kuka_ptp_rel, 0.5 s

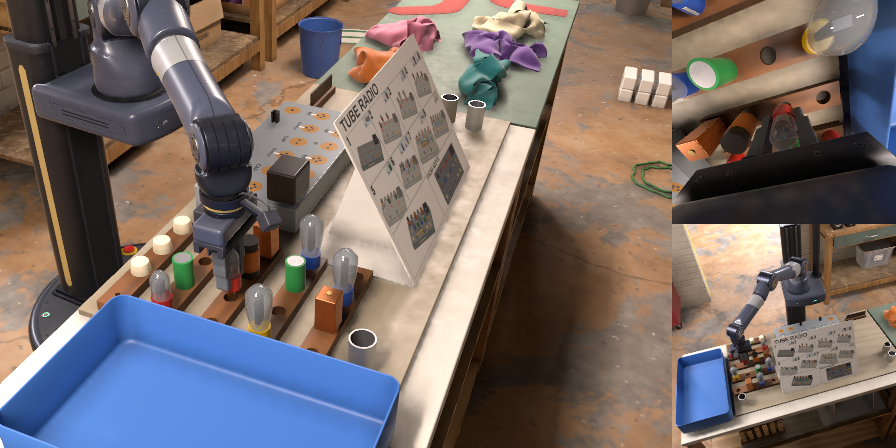R joints 38 77 23 0 81 -44, 595 -411 73, 0 1 -100, 11 -99 -1, 31. Torso joints 513. Base. Camera 1097 -1101 750, -36 74 -57, 89 46 4

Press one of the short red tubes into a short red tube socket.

PTP_REL {A1 -3.33, A2 -13.78, A3 13.55, A4 0.01, A5 0.21, A6 3.33}
GRIP(0.0)
